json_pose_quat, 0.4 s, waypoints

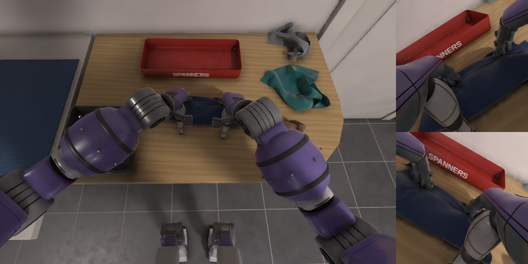R 427 -77 18, -1 16 -99, 100 1 -1, 96, tips 15 -12 123, 21 106 124, 4 106 125, -13 106 122. L 440 41 17, -3 -16 -99, -98 18 0, 96, tips 15 12 123, 21 -106 124, 4 -106 125, -13 -107 121. Base. Head 0 66. Camera 138 0 559, 41 0 -91, 0 -100 0
{"right": {"position": [0.427, -0.077, 0.018], "rotation": [0.061, -0.701, -0.708, -0.053], "gripper": 0.096, "thumb": [0.015, -0.012, 0.123], "index": [0.021, 0.106, 0.124], "middle": [0.004, 0.106, 0.125], "ring": [-0.013, 0.106, 0.122]}, "left": {"position": [0.440, 0.041, 0.017], "rotation": [0.064, 0.638, -0.766, 0.050], "gripper": 0.096, "thumb": [0.015, 0.012, 0.123], "index": [0.021, -0.106, 0.124], "middle": [0.004, -0.106, 0.125], "ring": [-0.013, -0.107, 0.121]}, "base": [0.000, 0.000, 0.000], "head": [-0.001, 1.153]}

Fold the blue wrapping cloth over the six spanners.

{"right": {"position": [0.439, -0.077, 0.015], "rotation": [0.060, -0.697, -0.713, -0.052], "gripper": 0.095, "thumb": [0.015, -0.012, 0.122], "index": [0.020, 0.106, 0.123]}, "left": {"position": [0.451, 0.041, 0.014], "rotation": [0.067, 0.638, -0.766, 0.047], "index": [0.020, -0.106, 0.124], "ring": [-0.013, -0.107, 0.122]}, "head": [-0.001, 1.150]}
